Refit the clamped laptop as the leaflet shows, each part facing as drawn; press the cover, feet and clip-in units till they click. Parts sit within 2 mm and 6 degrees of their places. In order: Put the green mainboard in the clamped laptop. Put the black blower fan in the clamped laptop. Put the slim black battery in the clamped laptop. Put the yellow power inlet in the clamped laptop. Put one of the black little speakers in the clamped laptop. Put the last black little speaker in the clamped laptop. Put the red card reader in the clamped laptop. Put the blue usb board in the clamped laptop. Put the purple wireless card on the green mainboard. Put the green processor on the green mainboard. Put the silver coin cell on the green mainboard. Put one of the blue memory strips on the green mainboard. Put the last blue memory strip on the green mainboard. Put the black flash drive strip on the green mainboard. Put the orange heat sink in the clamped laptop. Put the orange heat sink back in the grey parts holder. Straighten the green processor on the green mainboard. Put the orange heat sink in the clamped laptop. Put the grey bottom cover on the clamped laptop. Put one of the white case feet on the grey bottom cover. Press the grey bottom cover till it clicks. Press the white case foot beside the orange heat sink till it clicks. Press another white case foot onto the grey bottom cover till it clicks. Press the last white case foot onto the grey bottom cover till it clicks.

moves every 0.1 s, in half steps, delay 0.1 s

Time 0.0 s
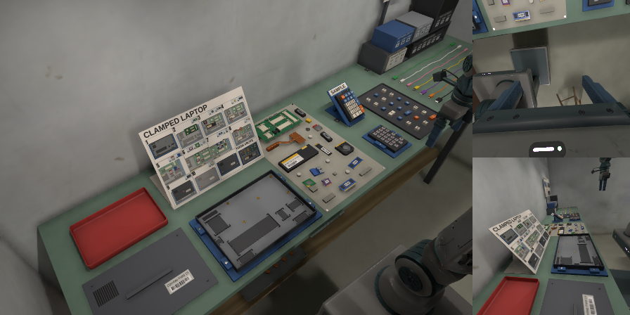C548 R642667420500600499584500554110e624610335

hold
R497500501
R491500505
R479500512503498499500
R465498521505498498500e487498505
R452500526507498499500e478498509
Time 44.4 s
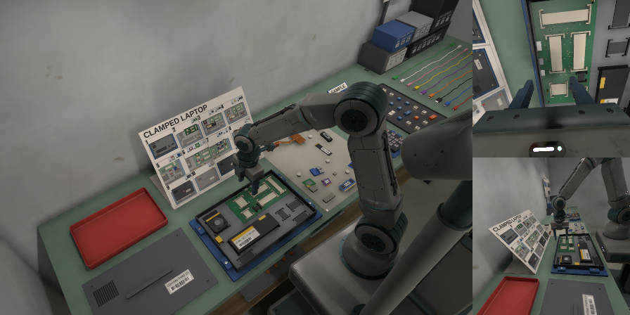C548 R506729431501600500559500419065e564617394

R553500597
R553500597500498500500
R551500596
R551500596e513514546
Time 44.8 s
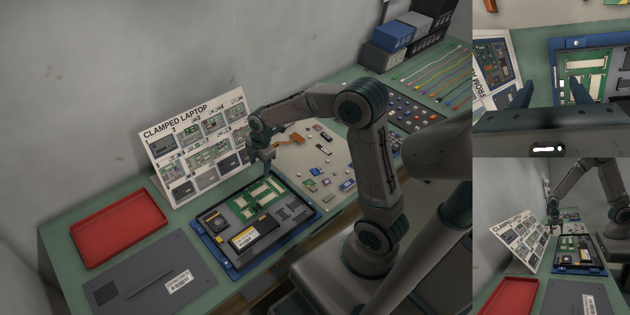C548 R517729452501600500560499420065e566618401

R554500595
R553500597
R551500596
R553500597
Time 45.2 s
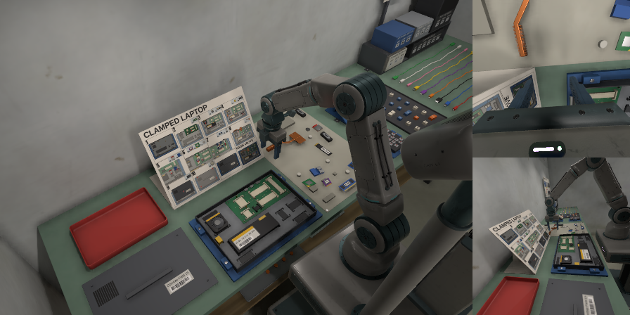C548 R528729472501600500560499420065e568621411

R554500595
R552502594
R551502596
R553500597
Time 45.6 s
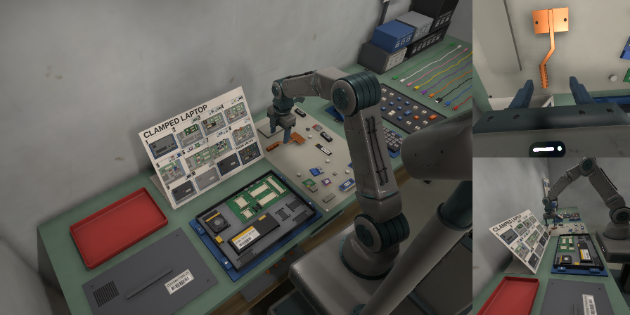C548 R539729492501600499560499420065e570627422

R554500595
R552500594
R551500596
R553500597
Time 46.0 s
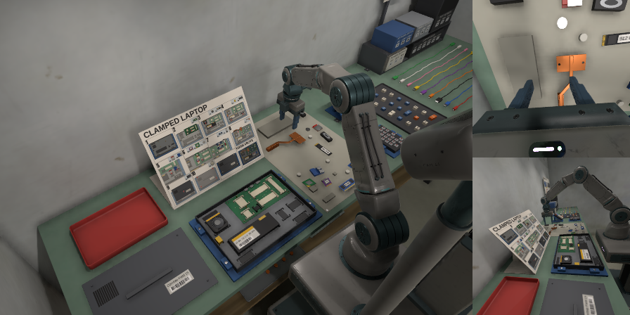C548 R550729513501600499560499420065e573636434

R554502595
R554502595
R551508592
R548518588
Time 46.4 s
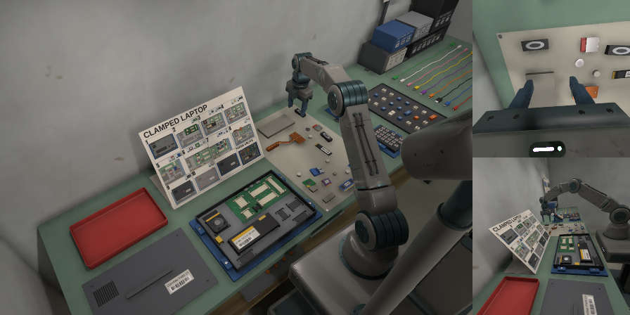C548 R561729533501600499560499420065e577650448

R539526570
R524532543
R509524518
R502512505
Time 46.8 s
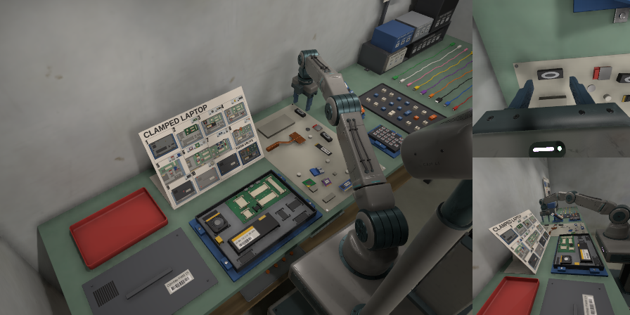C548 R568735546501600499560499420065e580670459

hold
hold
hold
hold
R500510500
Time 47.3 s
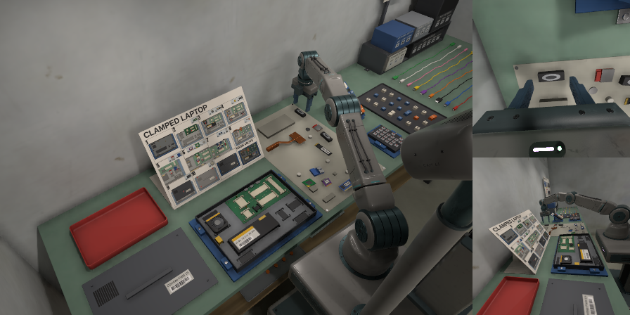C548 R568736546501600500560499420065e580672460

R500522500
R498532499
R498532499
R498528499
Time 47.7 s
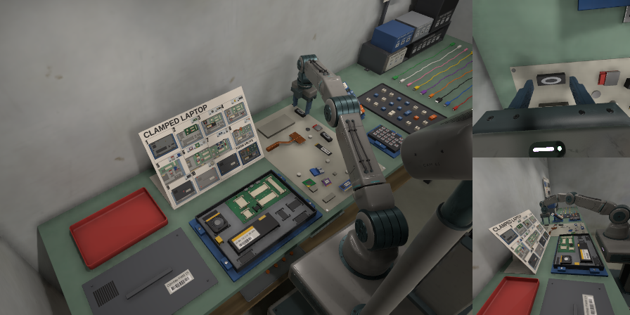C548 R568741546501600500560499420065e580672460

R500520500
R500512500
hold
hold
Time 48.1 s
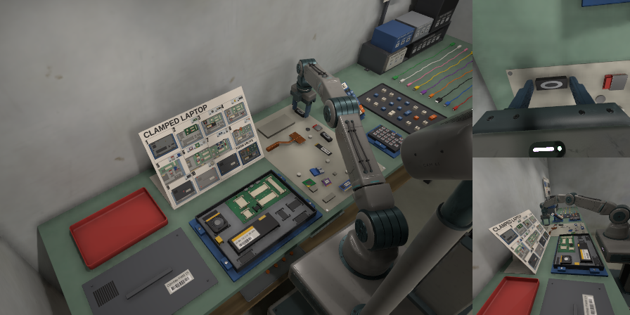C548 R568744546501600500560499420065e580673460

R500498500501500498460
R500498500501500498460
R500500500500500500460
R500500500500500500490
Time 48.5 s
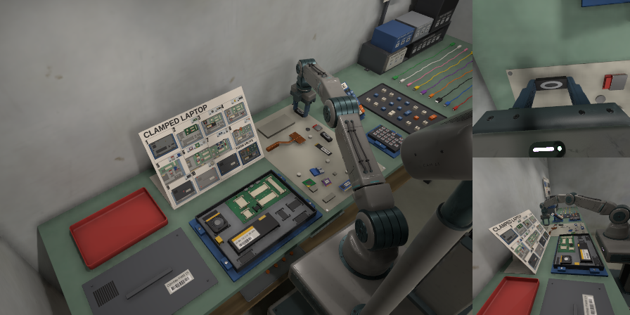C548 R568744546502600500560499420055e580673460

R500498500500500500490
R500484500500498500490
R499464497
R495442487500494500500
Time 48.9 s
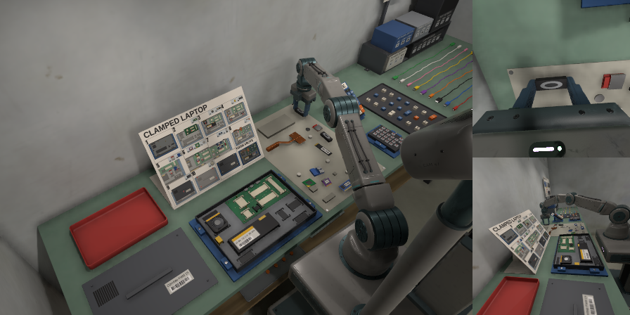C548 R568742546502600500561499420055e580673460

R490434471500488500500
R477446442500480500500e502404454
R465466416500476500500
R460484400500474500500
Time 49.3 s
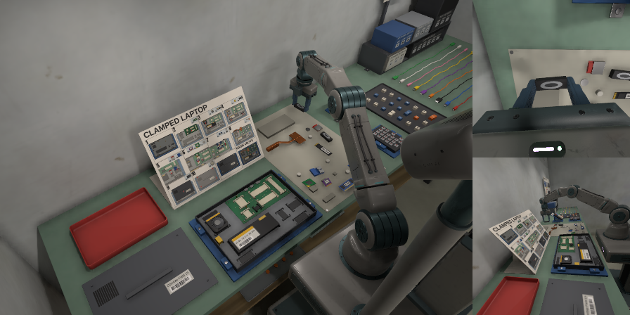C548 R564731537501600500569499427055e580660454

R460494396498474499500
R462500395498476499500
R461500397498476499500
R461498397497474501500
